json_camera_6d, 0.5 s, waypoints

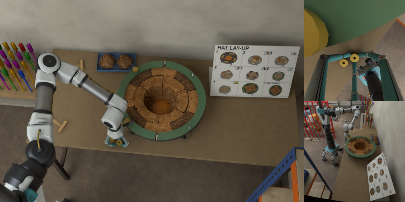R -168 213 1862, 2 47 88, -6 88 -47, 28, tips 0 -20 199, 18 10 200, -17 10 200. Base. Camera 1748, -2 -47 -88
{"arm": {"position": [-0.168, 0.213, 1.862], "rotation": [0.998, 0.045, -0.048, -0.062, 0.881, -0.468], "gripper": 0.028, "thumb": [0.000, -0.020, 0.199], "index": [0.018, 0.010, 0.200], "middle": [-0.017, 0.010, 0.200]}, "base": [0.000, 0.000, 0.000]}

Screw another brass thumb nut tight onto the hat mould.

{"arm": {"position": [-0.168, 0.213, 1.861], "rotation": [0.998, 0.045, -0.048, -0.062, 0.881, -0.469], "gripper": 0.009, "thumb": [0.000, -0.010, 0.196], "index": [0.005, 0.002, 0.195], "middle": [-0.004, 0.003, 0.195]}, "base": [0.000, 0.000, 0.000]}
